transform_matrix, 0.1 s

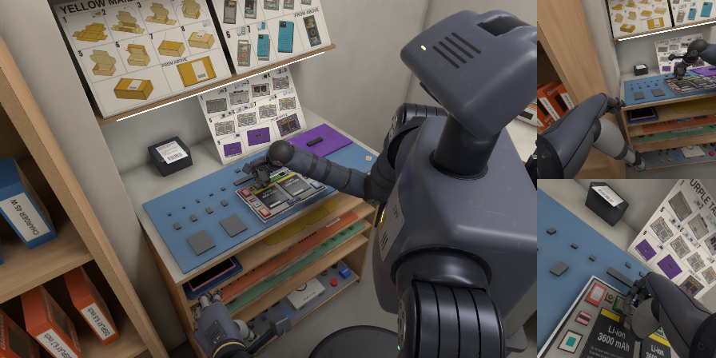R 475 -377 24, 1 -1 -100, 70 -72 1, 0, tips 18 40 106, 20 51 107, 7 44 72, -10 40 64, -21 40 58. L 390 145 145, -3 -56 -83, -84 46 -28, 96, tips 15 12 123, 21 -106 124, 4 -106 125, -13 -107 122, -28 -104 102. Camera 219 468 817, 20 -73 -66, -97 -23 -4
right matrix: 0.715 0.699 0.012 0.475 0.699 -0.715 -0.005 -0.377 0.004 0.012 -1.000 0.024; gripper: 0.000; thumb: 0.018 0.040 0.106; index: 0.020 0.051 0.107; middle: 0.007 0.044 0.072; ring: -0.010 0.040 0.064; little: -0.021 0.040 0.058
left matrix: -0.538 -0.842 -0.034 0.390 -0.689 0.463 -0.557 0.145 0.485 -0.276 -0.830 0.145; gripper: 0.096; thumb: 0.015 0.012 0.123; index: 0.021 -0.106 0.124; middle: 0.004 -0.106 0.125; ring: -0.013 -0.107 0.122; little: -0.028 -0.104 0.102

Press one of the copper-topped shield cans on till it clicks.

right matrix: 0.715 0.699 -0.001 0.474 0.699 -0.715 0.002 -0.376 0.001 -0.002 -1.000 0.012; thumb: 0.019 0.045 0.104; index: 0.020 0.046 0.105; middle: 0.007 0.044 0.069; ring: -0.010 0.040 0.061; little: -0.021 0.040 0.056
left matrix: -0.536 -0.843 -0.035 0.391 -0.690 0.462 -0.557 0.145 0.486 -0.274 -0.830 0.145
